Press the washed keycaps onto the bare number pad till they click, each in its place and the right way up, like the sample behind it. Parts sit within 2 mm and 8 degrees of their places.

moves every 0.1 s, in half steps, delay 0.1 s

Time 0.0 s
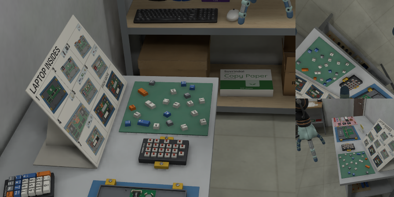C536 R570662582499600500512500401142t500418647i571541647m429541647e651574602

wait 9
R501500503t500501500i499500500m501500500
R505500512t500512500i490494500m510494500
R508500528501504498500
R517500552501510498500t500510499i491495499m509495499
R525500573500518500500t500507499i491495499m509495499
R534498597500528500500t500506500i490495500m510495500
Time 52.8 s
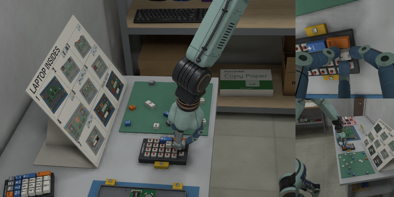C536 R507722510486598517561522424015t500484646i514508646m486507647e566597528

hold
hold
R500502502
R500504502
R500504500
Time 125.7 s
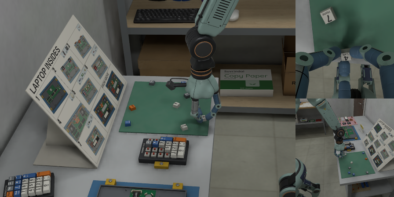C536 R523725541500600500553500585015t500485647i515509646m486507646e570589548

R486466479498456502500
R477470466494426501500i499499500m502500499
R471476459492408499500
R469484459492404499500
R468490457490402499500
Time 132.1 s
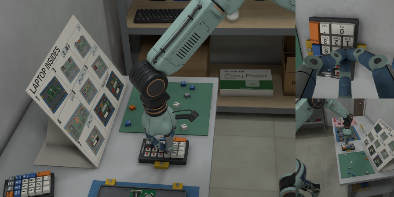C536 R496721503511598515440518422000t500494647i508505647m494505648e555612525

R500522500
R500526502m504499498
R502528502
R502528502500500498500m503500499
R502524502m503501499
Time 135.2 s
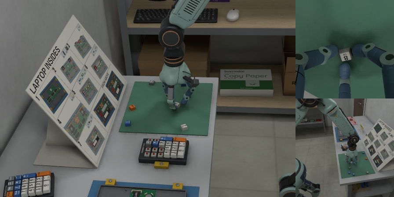C536 R504729564500600500402500482026t500479646i518511646m481511646e559600559

Rt500505500i496498500m504498500
hold
Rt500505500i496498500m504498500
Rt500505500i496498500m504497500
Rt500505500i496498500m504497500
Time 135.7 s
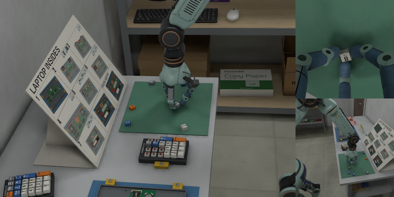C536 R504729564500600500402500482017t500484647i515509646m485509647e559600559

Rt500501500i499499500m501499500
Rt500502498i498498498m503498498
hold
hold
R500496500t500502499m502499499
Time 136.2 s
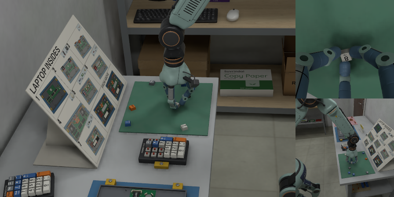C536 R504729564500600500402500482015t500485646i514508646m486508647e559600559

R500492500
R500486500
R500484500
R500488500
hold
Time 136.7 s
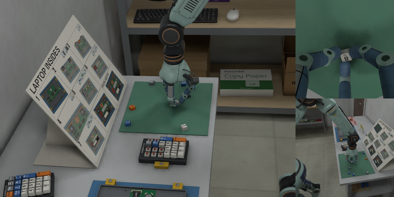C536 R504726564500600500402500482016t500485646i514508646m486509647e561598559

hold
hold
R498486496
R497472488500498500500
R491464463500492496500
R486462433503484492500
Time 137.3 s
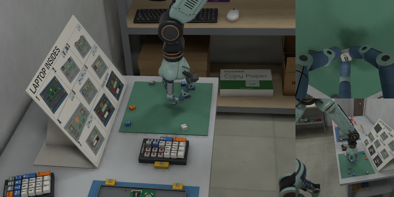C536 R504722562500600500402500481016t500485646i514508646m486509647e562596557

R478470402503476488500
R472480383503472486500i498499500m502497499
R471492373505468486500
R471498375505468486500
R472502379505470486500
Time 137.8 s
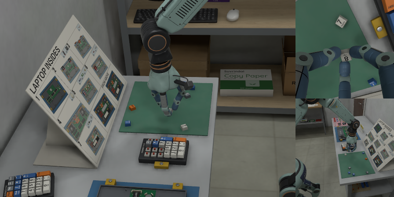C536 R497716533511599506410512458016t500485646i514508647m486508647e557603541

R476506388505474488500
R480514406505480492500
R486522433502486496500
R491526463
R497526486500498500500
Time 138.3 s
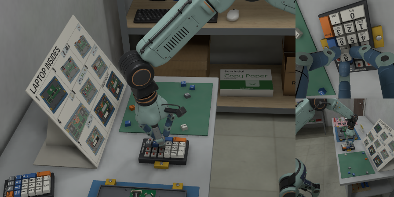C536 R492719509517598513421522442016t500485646i514508647m486508647e551616528

R498518498
hold
R500502502i498498499m503499499
hold
hold
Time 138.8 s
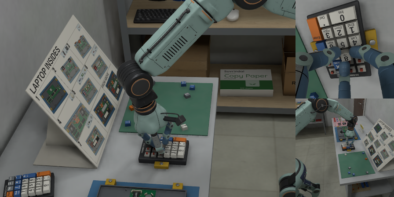C536 R492723508517598513421522442016t500485646i514508647m486508647e550617527

hold
R500502500
hold
R500502500
Rt500501500i498499499m502499499
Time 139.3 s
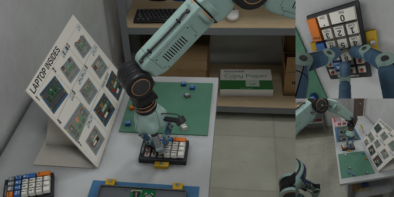C536 R492723508517598513421522442016t500485646i514508647m486509647e550617527

Ri499500500m500499500
Rt500499500i501501500m499501500
Rt500497500i503502500m497502500
hold
hold
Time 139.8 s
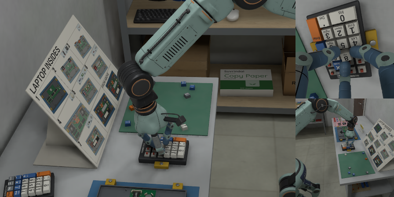C536 R492723508517598513421522442019t500483647i515509647m485509646e550617527

hold
R500492500m498501501
R500484500t500505500i497498501m502498501
R502484500498500504500i496498500m503497500
R506490503496500506500t500505500i495497500m505497500
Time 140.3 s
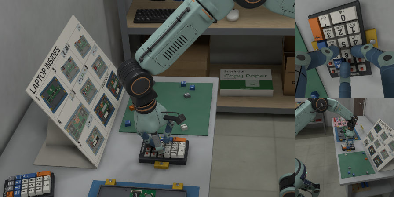C536 R492721508517598513421521442018t500484647i515509647m485509647e551615528

R506494503496500504500t500505500i495497500m505497500
Rt500505500i495497500m505497500
Rt500506500i495497500m505497500
Rt500506500i495497500m505497500
Rt500505500i495497500m505497500
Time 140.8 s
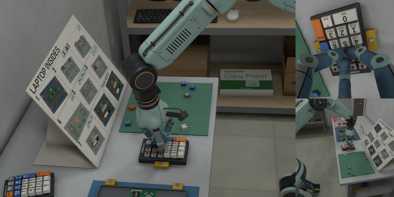C536 R493720508514598511421518442002t500492647i508505647m491505647e552613529

Rt500503499i496497498m504498498
R500502500t500505498i494496497m505497497
R498508500m505497497
R498516500
R500522500
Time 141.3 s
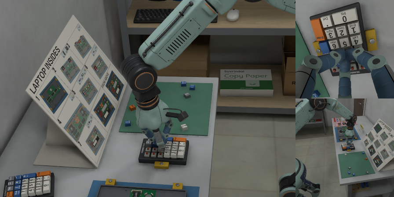C536 R492721508514598511421518441000t500494648i507504648m493505647e552614529

R500524500
R502528502m505497498
R502530502
Rt500505497i496499498
R504518504m504499499
